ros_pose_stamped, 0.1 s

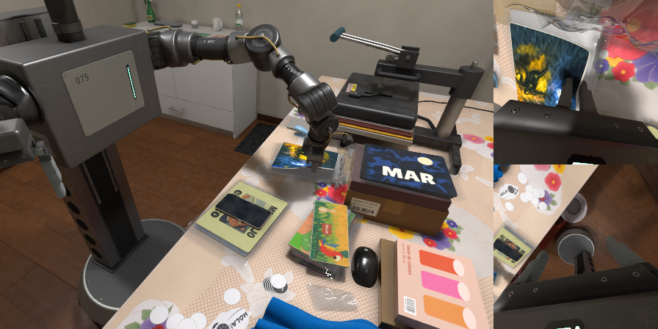R 330 -360 319, 0 0 -100, -58 -82 0, 110. L 645 309 45, -3 26 -97, 12 -96 -26, 14. Camera 790 -480 627, -36 71 -60, 89 46 0
right_pose: {position: {x: 0.3297, y: -0.3599, z: 0.3191}, orientation: {x: 0.953, y: -0.302, z: 0.001, w: 0.001}}
right_gripper: {position: 0.1100}
left_pose: {position: {x: 0.6454, y: 0.3089, z: 0.0445}, orientation: {x: -0.989, y: -0.063, z: 0.008, w: 0.131}}
left_gripper: {position: 0.0137}

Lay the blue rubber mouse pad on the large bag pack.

right_pose: {position: {x: 0.3297, y: -0.3597, z: 0.3192}, orientation: {x: 0.953, y: -0.302, z: 0.001, w: 0.001}}
left_pose: {position: {x: 0.6454, y: 0.3088, z: 0.0447}, orientation: {x: -0.989, y: -0.064, z: 0.008, w: 0.131}}
left_gripper: {position: 0.0135}
